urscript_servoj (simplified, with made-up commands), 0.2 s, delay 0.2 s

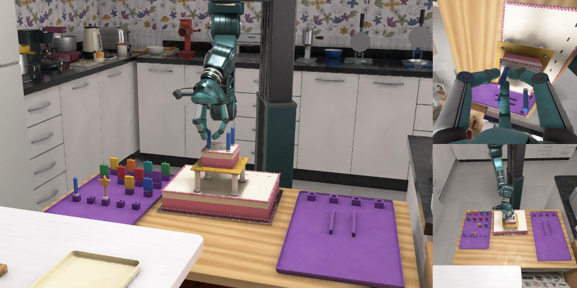R joints -81 37 108 -21 -99 -153, 193 507 234, 0 22 -98, -70 -70 -16, 17, tips 0 -19 151, 13 7 150, -14 8 150. Torso joints 688. Base. Camera 347 1959 653, -11 -95 -29, -99 12 1
servoj([-1.4177, 0.6523, 1.8869, -0.3656, -1.7215, -2.6776])
rq_move(226)
set_thumb([0.000, -0.019, 0.151])
set_index([0.013, 0.007, 0.150])
set_middle([-0.014, 0.008, 0.150])
set_torso([0.688])
set_base([0.000, 0.000, 0.0000])

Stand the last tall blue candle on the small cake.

servoj([-1.4181, 0.6637, 1.8898, -0.3670, -1.7344, -2.6822])
rq_move(203)
set_thumb([0.000, -0.024, 0.152])
set_index([0.020, 0.011, 0.152])
set_middle([-0.020, 0.012, 0.152])
set_base([0.000, 0.000, 0.0001])
